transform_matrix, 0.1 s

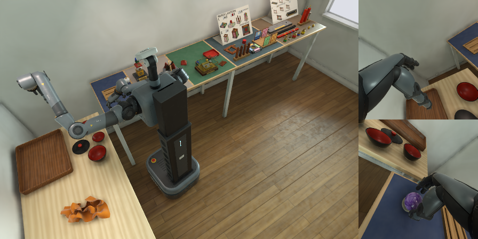R 423 195 56, 0 0 -100, 39 92 0, 61, tips 16 8 123, 27 86 125, 6 86 125, -13 40 67. L 432 568 417, 0 0 -100, -100 0 0, 96, tips 17 13 122, 29 -106 123, 6 -107 125, -18 -107 121. Base. Camera -844 461 1300, 52 -36 -78, -62 -78 -5
right matrix: -0.921 0.390 -0.001 0.423 0.390 0.921 0.001 0.195 0.001 0.000 -1.000 0.056; gripper: 0.061; thumb: 0.016 0.008 0.123; index: 0.027 0.086 0.125; middle: 0.006 0.086 0.125; ring: -0.013 0.040 0.067
left matrix: -0.001 -1.000 -0.001 0.432 -1.000 0.001 0.000 0.568 0.000 0.001 -1.000 0.417; gripper: 0.096; thumb: 0.017 0.013 0.122; index: 0.029 -0.106 0.123; middle: 0.006 -0.107 0.125; ring: -0.018 -0.107 0.121
base: 0.000 0.000 0.000

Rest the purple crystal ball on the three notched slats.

right matrix: -0.921 0.390 0.000 0.422 0.390 0.921 0.002 0.194 0.000 0.001 -1.000 0.048; gripper: 0.053; thumb: 0.016 0.013 0.123; index: 0.027 0.081 0.125; middle: 0.006 0.081 0.125; ring: -0.013 0.040 0.066
left matrix: -0.001 -1.000 0.000 0.432 -1.000 0.001 0.000 0.568 0.000 0.000 -1.000 0.417
